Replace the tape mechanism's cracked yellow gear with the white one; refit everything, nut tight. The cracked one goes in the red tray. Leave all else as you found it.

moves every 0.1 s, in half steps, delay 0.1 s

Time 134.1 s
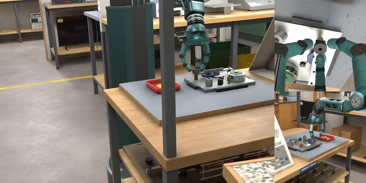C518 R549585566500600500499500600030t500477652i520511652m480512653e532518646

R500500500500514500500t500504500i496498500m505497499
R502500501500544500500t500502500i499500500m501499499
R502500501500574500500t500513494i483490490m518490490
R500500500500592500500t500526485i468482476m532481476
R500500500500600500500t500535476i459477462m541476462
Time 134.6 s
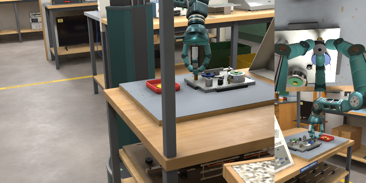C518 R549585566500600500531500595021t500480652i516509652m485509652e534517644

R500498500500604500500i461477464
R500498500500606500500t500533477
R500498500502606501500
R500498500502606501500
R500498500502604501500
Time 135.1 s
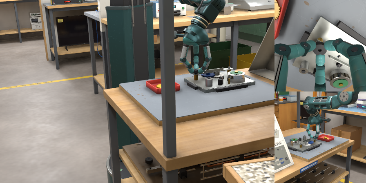C518 R549586565500600500596500528018t500482651i515509651m486508652e542511630

R500498500500604500500
R500498500500604500500
R499498502502606501500
R499498502503606499500
R499498502501604498500
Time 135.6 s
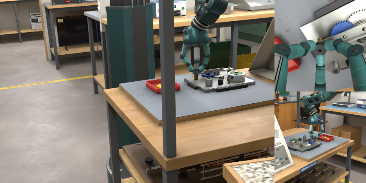C518 R549586565500600499575500434018t500482651i515509651m485508652e545498610

R501496503500604500500
R501496503500604500500
R501498503501604498500
R500498500501604498500
R500498500501604498500
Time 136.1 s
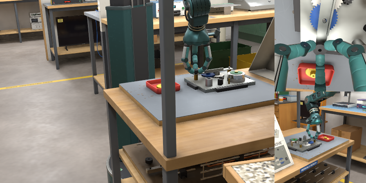C518 R549586566499600500486500401018t500482651i515509651m485508652e538494605

R500498500499604497500
R500498500498604499500
R502498501500606500500
R502498501501606498500
R502498501499604497500
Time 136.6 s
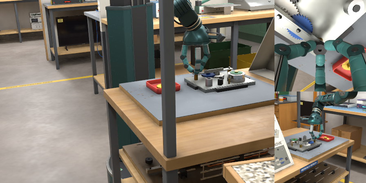C518 R549586566499600500409499458018t500482651i515509651m485508652e530508621

R502496501498572499500
R502496501498530499500
hold
hold
R503498499500534500500
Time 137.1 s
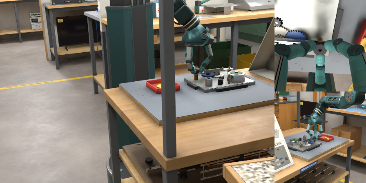C518 R549586566500600500400500510018t500482651i515509651m485508652e529513632

R503498499500566500500
R502496501497570501500
R503496499497560501500
R503496497500536500500
Rm538478464
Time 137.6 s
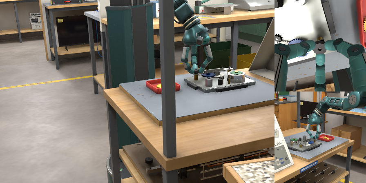C518 R549586566500600500415500553018t500481651i516509652m487508651e529516640

hold
hold
R501498498497498501500t500518491i477486485m522487485
R501498498497496501500t500501500i499500500m501500500
R501496498500496500500t500499500i501500500m499500500
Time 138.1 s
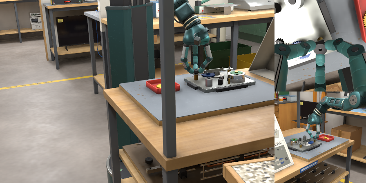C518 R549586566500600500418500557019t500482651i516509652m486508652e529517641

R499492497t500498500
R498472499t500498499i500500499m500500499
R499448502t500498500i501501499m500500499
R497426508t500491501i508505500m491505500
R498414512t500485501i513507500m485508500
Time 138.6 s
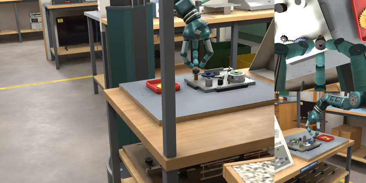C518 R549579565501600500417501556024t500479651i518510652m484509652e529517641

R496414516t500481501i516509501m482510501
R495424519t500485500i514508500m485508500
R495456513t500492500i509505500
R499486504
Rm498501500
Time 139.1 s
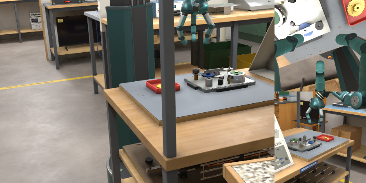C518 R549559569501600499417501556068t500457652i536521652m464521652e529517643

hold
hold
hold
R502526494t500505500i496497500m505497500
R502552488500502500500t500511500i491495500m509495500
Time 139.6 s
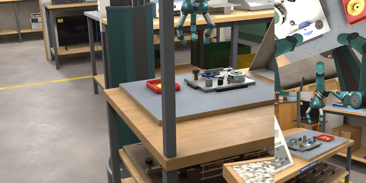C518 R549559569500600500417500556070t500456652i538522652m462522652e529517643

R503570486t500512500i490494500m510494500
R505576485499502502500t500512500i490494500m510494500
R504572489t500501500i499500500m501499500
R502562494498502499500t500510497i488493496m513493496
R501548498t500502500i498499500m502499500
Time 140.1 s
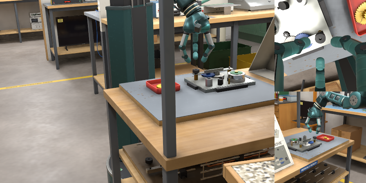C518 R550577566500600501418499557044t500471652i527515652m474515652e529517641

R500534500498502499500t500503501i498499501m503498501
R500518500t500504499i495497498m506497498
Rt500519491i476486487m524486486
Rt500503499i497498499m503498499
Rt500493504i506503504m493504504
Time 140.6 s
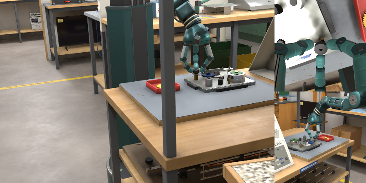C518 R550585566500600500419500558021t500481649i517510649m484509649e529517641

Rt500497502i500500501m500500501
R500502500t500502500i496497499m505497499
R500504500t500506498i492496497m508495497
R500502500500504500500t500506498i493496497m507496497
R501500498500512500500t500505498i492495496m508495496
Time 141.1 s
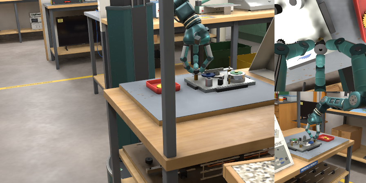C518 R550585566500600500419500558022t500480651i517510651m484509651e529517641

R501502498500532500500t500505498i491495496m509495496
R500500500500552500500t500506498i490494496m510494495
R500500500500562500500t500506497i490494495m512493494
R503500499500560500500t500508497i489494495
R503500499498538499500t500509496i488493494m513492493
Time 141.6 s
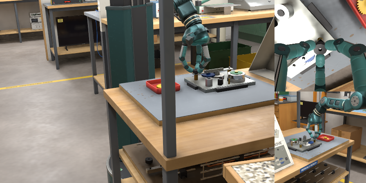C518 R549585566500600500444500583021t500481651i516509650m484509651e530518645

R503500499498514499500t500510496i487493493m514492493
Rt500510495i485492492m515491492
Rt500511495i484491491m516491491
Rt500508496i487493493m512493493
R501500498500498500500t500503499i496498498m504498498
R500500500500496500500t500499500i501500500m499500500
